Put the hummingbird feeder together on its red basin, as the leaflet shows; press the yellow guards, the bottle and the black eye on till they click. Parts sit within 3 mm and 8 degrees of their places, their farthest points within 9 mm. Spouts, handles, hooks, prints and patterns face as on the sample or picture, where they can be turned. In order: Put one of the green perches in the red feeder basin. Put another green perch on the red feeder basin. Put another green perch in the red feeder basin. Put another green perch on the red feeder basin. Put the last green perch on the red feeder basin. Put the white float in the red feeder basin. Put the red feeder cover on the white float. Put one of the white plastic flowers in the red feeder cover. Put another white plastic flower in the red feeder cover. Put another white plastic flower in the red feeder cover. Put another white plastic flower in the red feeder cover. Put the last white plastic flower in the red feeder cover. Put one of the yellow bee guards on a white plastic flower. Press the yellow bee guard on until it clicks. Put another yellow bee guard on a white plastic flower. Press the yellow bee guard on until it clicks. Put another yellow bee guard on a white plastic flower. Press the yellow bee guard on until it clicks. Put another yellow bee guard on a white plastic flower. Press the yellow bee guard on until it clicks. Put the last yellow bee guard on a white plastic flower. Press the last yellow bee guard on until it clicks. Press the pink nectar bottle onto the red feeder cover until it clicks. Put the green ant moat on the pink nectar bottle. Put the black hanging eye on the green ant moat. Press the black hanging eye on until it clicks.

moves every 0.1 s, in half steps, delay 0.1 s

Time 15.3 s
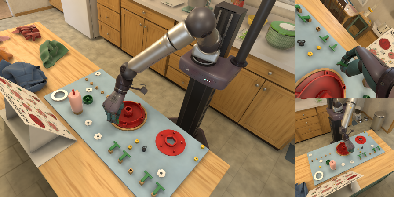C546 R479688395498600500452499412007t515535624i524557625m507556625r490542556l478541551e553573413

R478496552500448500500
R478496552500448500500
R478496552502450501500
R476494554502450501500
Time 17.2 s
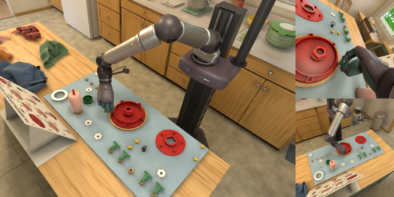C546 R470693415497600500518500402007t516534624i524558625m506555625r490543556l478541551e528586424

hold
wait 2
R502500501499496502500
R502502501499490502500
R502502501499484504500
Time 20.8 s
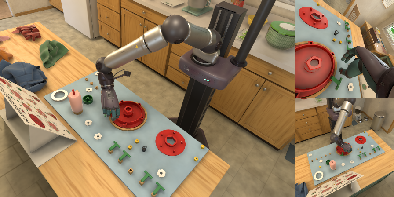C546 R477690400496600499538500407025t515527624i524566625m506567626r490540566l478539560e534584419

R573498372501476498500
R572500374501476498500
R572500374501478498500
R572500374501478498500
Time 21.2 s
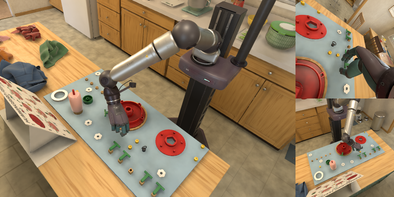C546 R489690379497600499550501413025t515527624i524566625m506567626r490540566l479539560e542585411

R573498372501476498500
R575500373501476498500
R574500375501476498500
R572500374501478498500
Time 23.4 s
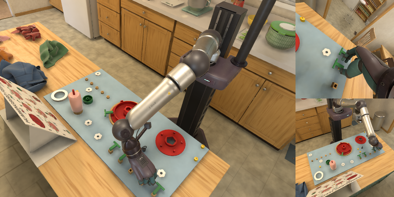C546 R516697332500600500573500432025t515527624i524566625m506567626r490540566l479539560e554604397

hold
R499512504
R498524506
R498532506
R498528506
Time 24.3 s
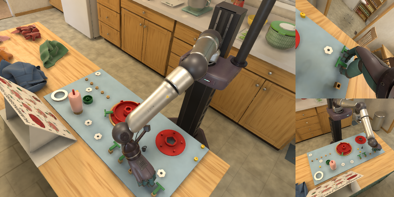C546 R515702332500600500573500432025t515527624i524566625m506567626r490540566l479539560e553608397

hold
Rt500504500m500494500
Rt500504500i500495500m500494500
Ri500495500m500494500
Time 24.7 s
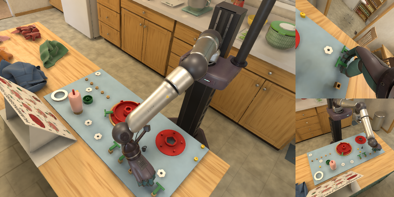C546 R515702332500600500573500432016t515530624i524562625m506561626r490540566l479539560e553608397

Rt499504500i500495500m500494499
Rt499504500i499494500m500500499
Rt500502499i499498499m500497498
Rt501508497i499496498m499494497r500500499l500500498
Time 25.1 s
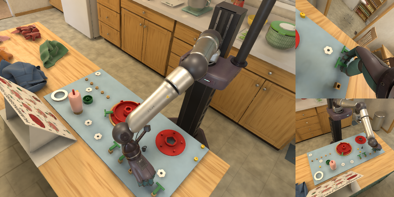C546 R516702332500600500573500432010t515533625i524557626m507558626r490540566l479539560e553608397

Rt502514495i498493497m499490496r500500497l501500497
R499496504t502516495i498492497m499490496
R499482504r500500497l501501497
R498464506r500500497
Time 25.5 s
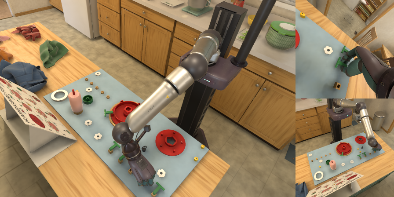C546 R516702332500600500573500432008t515535624i523557625m506557625r490540563l479539557e553608397

R501444513500504500500i499492497l500500498
R499432527500512500500r500500497l500500498
R499442551500524500500
R500462577501536498500r500501497l500501498
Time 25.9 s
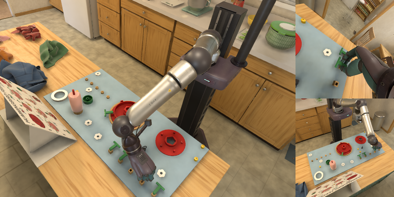C546 R515693334500600500571500429007t515535624i524557625m506557625r490540560l479540554e555601397

R500482595501544498500
R500490603501548498500
R499492605500548500500r500501498l500501498
R499492607500548500500
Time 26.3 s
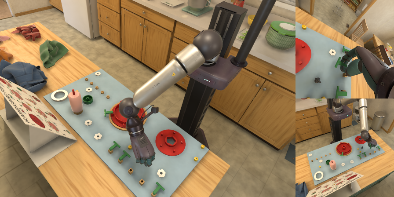C546 R515690349501600500552499414007t515535624i524557625m506557625r490541558l478541553e560587401

R499492607501548498500
R499494605501548498500r499501499
R499494605501548498500
R499494605502548499500
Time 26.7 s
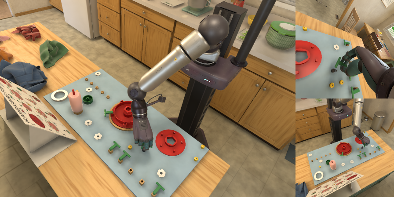C546 R515689366501600499527499404007t515535624i524557625m506557625r490542556l478541551e563576406

R497492605502548499500
R497492605502548499500
R497494605501548498500
R497494605500548500500e506470524
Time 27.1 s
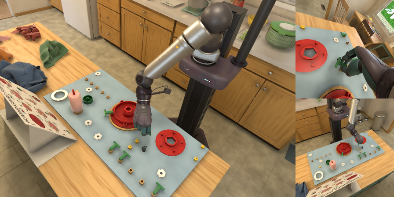C546 R515688382502600500499500400007t515535624i524557625m506557625r490542556l478542551e564568411

R499494605500548500500e505474522
R500496603502546499500e504478518
R499504597502544499500
R497518588502540499500
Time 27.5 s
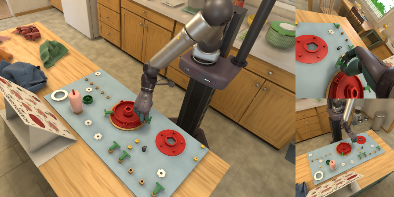C546 R514687399502600499473500404007t515535624i524557625m506557625r490542556l478542551e565563415

R498530564500530500500
R500536537
R500528515500506500500
hold
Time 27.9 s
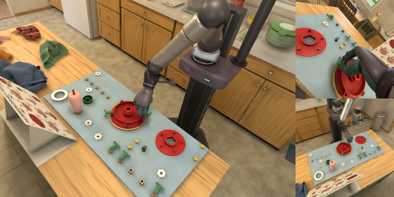C546 R514691409502600499458500409007t515535624i524557625m506557625r490542556l478542551e562565415

hold
Rt500515495m500492497r500501500
hold
hold
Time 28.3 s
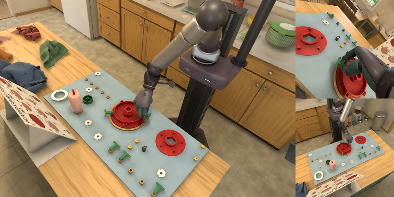C546 R514693409502600499458500409007t515535624i524557625m507557626r490543556l478542551e561567414

hold
hold
hold
R502500501
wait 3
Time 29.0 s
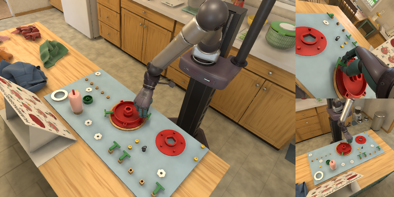C546 R514693409502600499458500409007t515535624i524557625m507557626r490543556l478542551e561567414

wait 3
R499498502499502502500t502515495
R499500502501506504500
R499502502503506505500
R499508502
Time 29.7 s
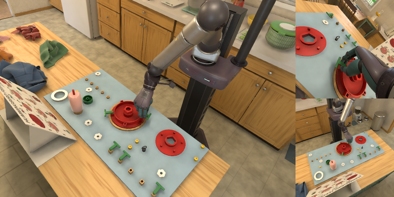C546 R514693409501600500456500410007t515535624i524557625m507557626r490543556l478542551e562567413

R499512502
R499514502
R499514502
R501514502
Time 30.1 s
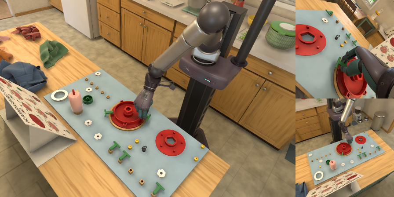C546 R514695409500600501455501411007t515535624i524557625m507557626r490543556l478542551e562568412

R501514502
R501514502
R499510502
R499506502
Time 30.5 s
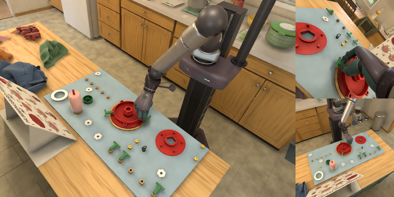C546 R514697409500600501455501411007t515535624i524557625m507557626r490543556l478542551e561570411

hold
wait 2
Rt501509497i499496498m499495497
Rt500502500i500499500m500499500
Rt500498500i500502500m500502500
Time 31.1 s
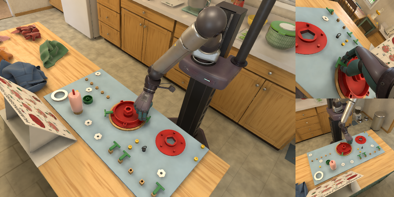C546 R514698409500600501455501411007t515535624i524557625m507557626r490543556l478542551e560571410

Rt500496500i500504500m500504500
Rt500494500i500507500m500509500r500499501l500499501
Rt500494500m500507499r500500503
Rt500498500r500499504l501498505
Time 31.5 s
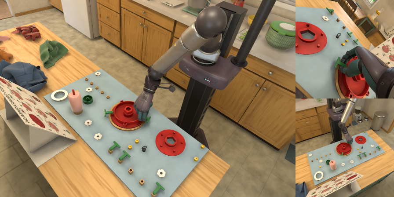C546 R514698409500600501455501411016t515531624i524561625m507561626r490543556l478541551e560571410

Rm499500499r500499503l501499504
R501490502r500498506l501498504
R501466498l500500504e519472515
R504448485500494500500t500499500i500502500m500502500r500499504e530456527
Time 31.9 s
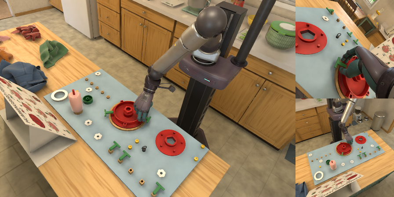C546 R514698409500600501455501411022t515528624i524565625m506565625r490541561l479539555e561571410

R508446453498480499500r500500502l500501503e535456526
R515460419500466500500r500500502l501500502
R515478394500454500500t500499500
R518490385500450500500
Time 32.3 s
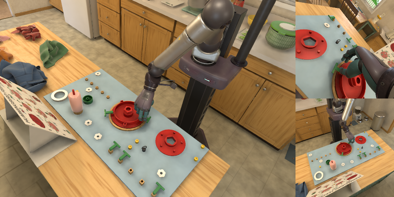C546 R515690402500600500463500407024t515527624i524566625m506567625r490541565l478539559e566564414

R519496381498448499500
R521498381498450499500
R521500381498450499500e506532470
R520500383500450500500e505538466
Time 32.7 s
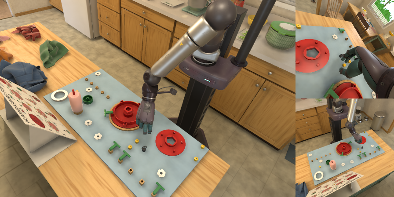C546 R518689383500600500491500400025t515527624i524567626m506567625r490541566l479539560e567566412

R519500381500448500500e503544464
R519500383498448499500e499548465
R519500383498450499500
R520500383498450499500
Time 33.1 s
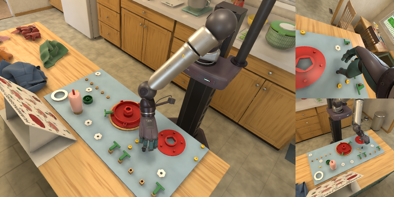C546 R521690363500600501520501402025t515527624i524567626m506567625r490541566l479539560e568572407

R521498381498450499500
R520498383500450500500
R519500383498450499500
R518504385498450499500
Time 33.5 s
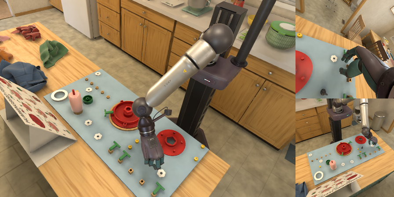C546 R524690346500600500544500410025t515527624i524567626m506567625r490541566l479539560e567582401

R517512389498452499500
R514522407498460501500
R510534440498474501500
R506534470498486501500
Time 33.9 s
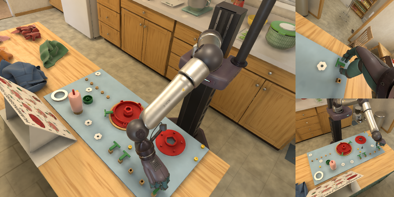C546 R527692325500600501569500428025t515527624i524567626m506567625r490541566l479539560e562599395

R502524492
hold
hold
hold
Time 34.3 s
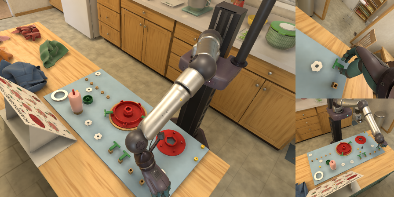C546 R528696321500600500573500432025t515527624i524567626m506567625r490541566l479539560e560606394

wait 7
R499496504
hold
hold
hold
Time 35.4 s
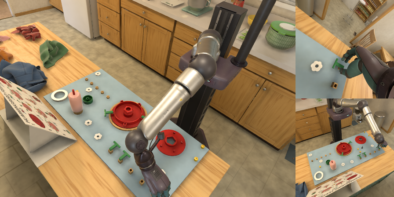C546 R528696321500600500573500432025t515527624i524567626m506567625r490541566l479539560e560606394

R499512504
R498524506
R498532506
R501526504
R501516504
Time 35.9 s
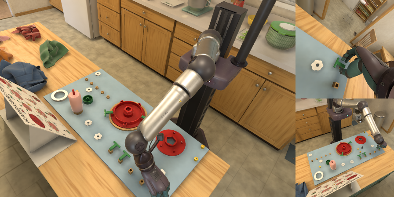C546 R527699321500600500573500432025t515527624i524567626m506567625r490541566l479539560e559608394

R501506502
hold
Rt500504500i500494500m500495500
hold
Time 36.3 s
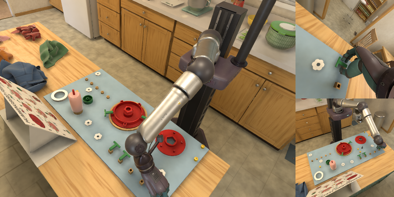C546 R528702321500600500573500432025t515527624i524567626m506567625r490541566l479539560e559609394

Rt500504500i500494500
Rt500504500i500494500m500495500
Ri500494500m500495500
Rt500504500i500494500m500495500
